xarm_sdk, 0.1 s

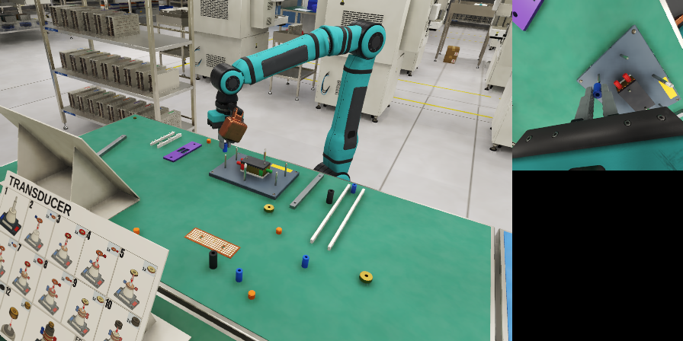R 368 -401 910, 0 -1 -100, -63 77 -1, 15. Camera 1453 -149 1460, -86 -11 -50, -16 99 6
arm.set_servo_cartesian([368.2, -400.5, 909.9, -179.5, -0.3, -140.6])
arm.set_gripper_position(116)

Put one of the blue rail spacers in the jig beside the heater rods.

arm.set_servo_cartesian([365.7, -398.8, 905.0, -179.6, -0.3, -140.7])
arm.set_gripper_position(0)
